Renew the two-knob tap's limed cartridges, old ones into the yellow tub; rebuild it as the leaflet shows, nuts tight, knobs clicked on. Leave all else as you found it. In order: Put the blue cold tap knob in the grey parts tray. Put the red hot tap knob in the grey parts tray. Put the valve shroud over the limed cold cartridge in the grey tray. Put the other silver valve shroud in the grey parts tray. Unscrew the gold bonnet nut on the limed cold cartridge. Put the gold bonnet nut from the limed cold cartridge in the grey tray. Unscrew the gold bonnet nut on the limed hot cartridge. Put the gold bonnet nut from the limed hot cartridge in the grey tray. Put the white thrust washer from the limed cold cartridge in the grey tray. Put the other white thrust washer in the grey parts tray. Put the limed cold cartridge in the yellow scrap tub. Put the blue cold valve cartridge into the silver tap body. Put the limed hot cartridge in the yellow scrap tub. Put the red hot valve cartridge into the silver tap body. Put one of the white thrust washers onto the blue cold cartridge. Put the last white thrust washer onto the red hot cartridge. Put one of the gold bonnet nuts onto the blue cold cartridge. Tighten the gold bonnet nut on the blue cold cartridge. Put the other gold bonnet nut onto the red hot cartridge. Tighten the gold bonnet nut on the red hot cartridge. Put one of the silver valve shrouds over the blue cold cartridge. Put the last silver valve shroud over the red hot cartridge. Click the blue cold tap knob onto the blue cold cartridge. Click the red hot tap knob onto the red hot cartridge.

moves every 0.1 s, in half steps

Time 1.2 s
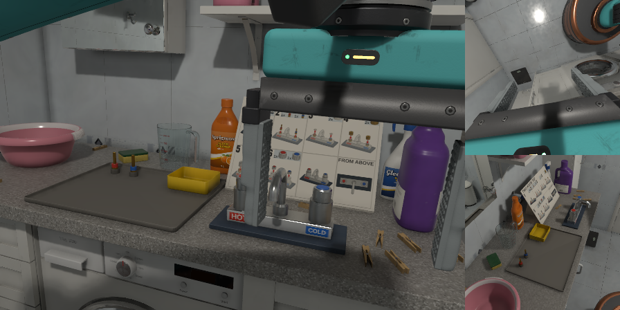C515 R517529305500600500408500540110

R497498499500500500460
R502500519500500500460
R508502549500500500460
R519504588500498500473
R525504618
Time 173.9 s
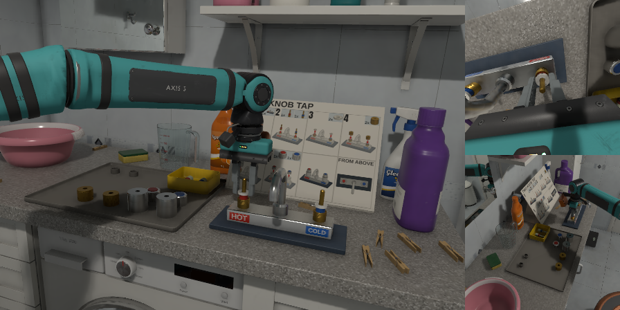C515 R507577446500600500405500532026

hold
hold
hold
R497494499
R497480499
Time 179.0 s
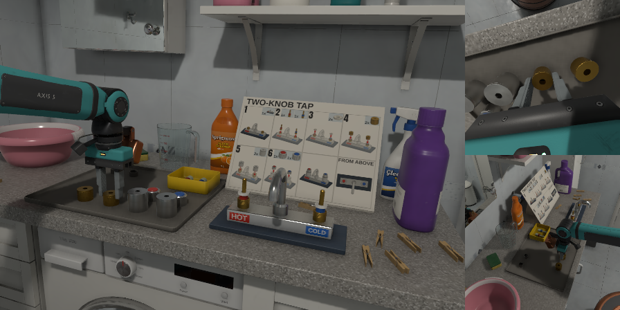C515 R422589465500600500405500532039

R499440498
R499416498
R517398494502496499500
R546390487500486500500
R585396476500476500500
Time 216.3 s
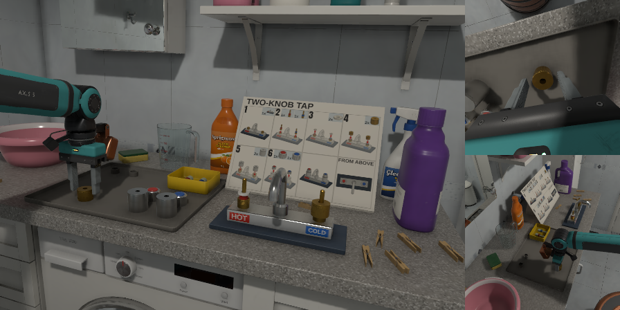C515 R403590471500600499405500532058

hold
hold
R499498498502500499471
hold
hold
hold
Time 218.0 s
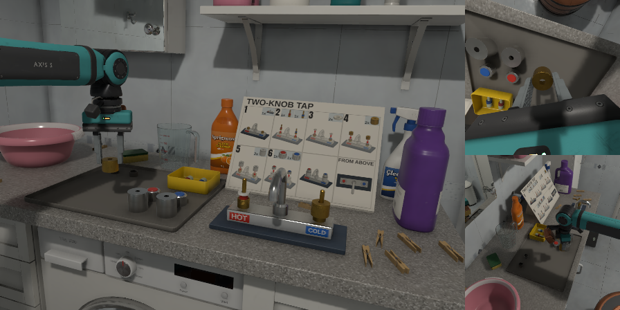C515 R425567466499600500403500476039

R659472457500396498500
R660474457501396498500
R660474458499396497500
R659474460498396499500
R659472460497396497500
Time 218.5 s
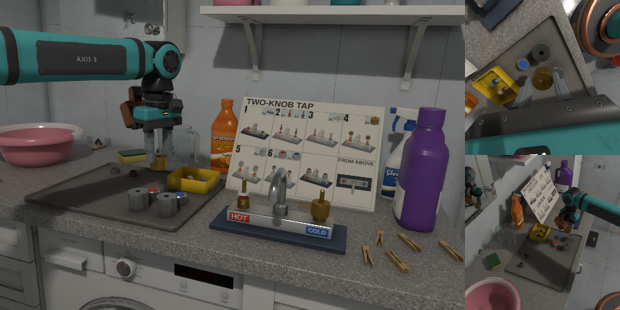C515 R458562458499600501444500417039

R658472459499396498500
R658472460499396498500
R659474458499396498500
R656480460500396498500
R646492462500402496500
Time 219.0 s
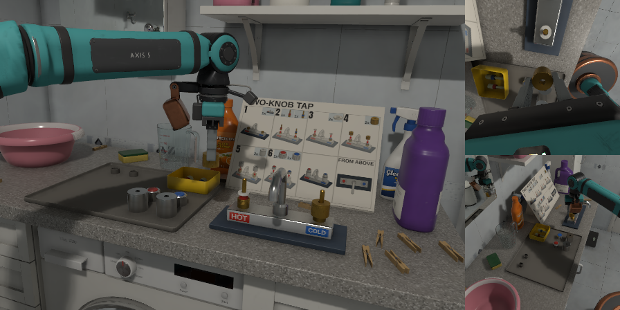C515 R487557451499600501507501400039

R618510469498428498500
R584524477499460498500
R544524488
R518514495
hold
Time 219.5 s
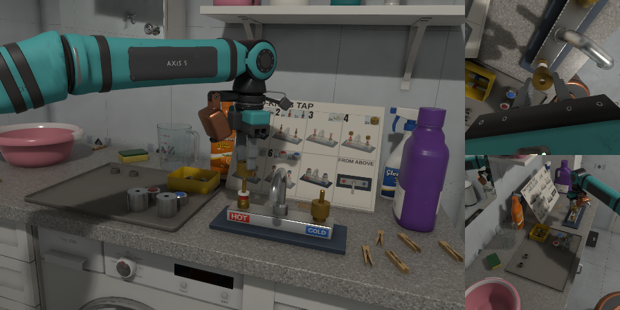C515 R507560446500600500545500411039

hold
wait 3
R496496500
hold
hold
R496502500
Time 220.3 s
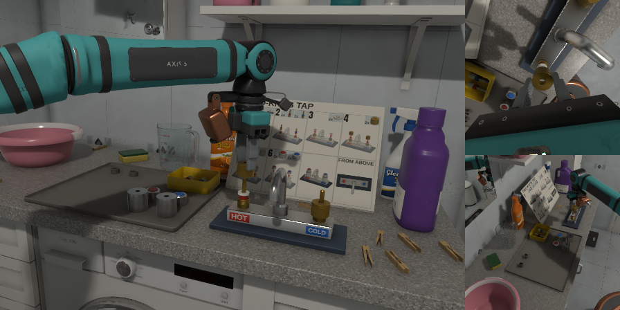C515 R507560446500600500545500410039

R496508500
R496520500
R496530498
R496538498
R496540498
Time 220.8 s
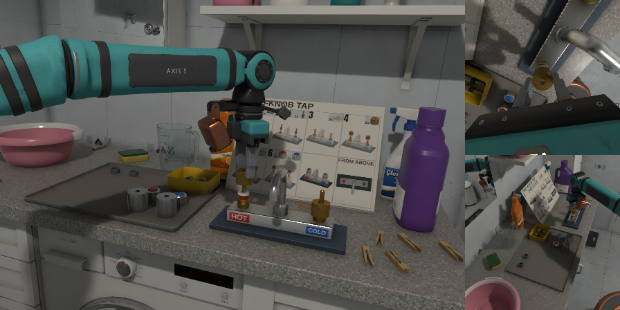C515 R507565446500600500545500410039

R498542499
R498540499
R498540499
R496534498
R496522498
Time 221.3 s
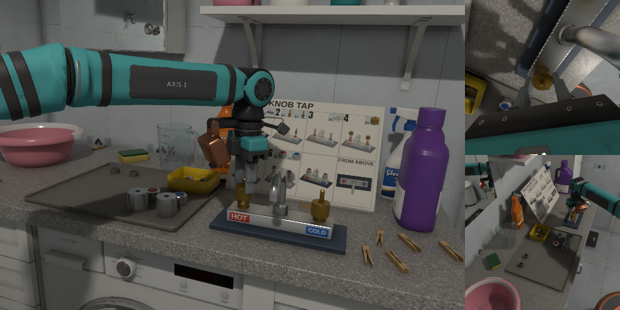C515 R507575446500600500545500410039

hold
hold
hold
R498498499500544500500
R498498499500590500500
R498498499500626500500
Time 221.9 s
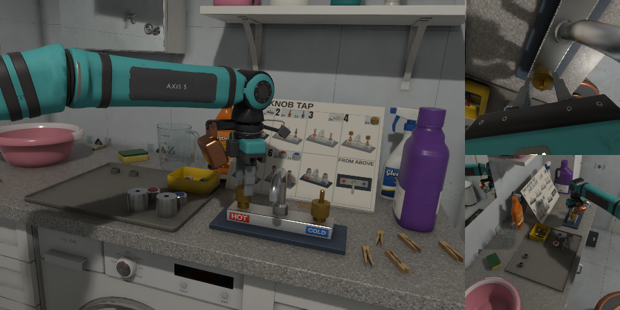C515 R507576446500600500527500404039

R498498499500638500500
R498498498500640500500
R498498498500642500500
R497498499500642500500
R497498499500642500500
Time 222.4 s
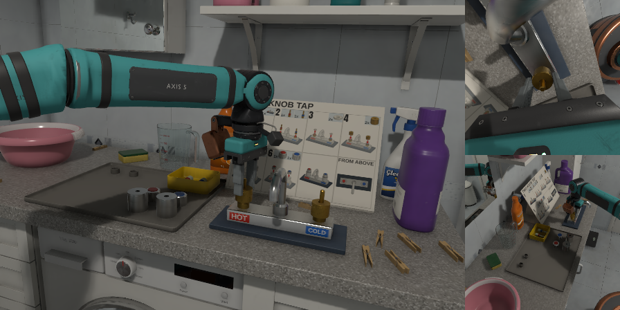C515 R507576446500600500443500418039

R497498500500642500500
R496498499500642500500
R496498498500642500500
R496498499500642500500
R496498500500642500500
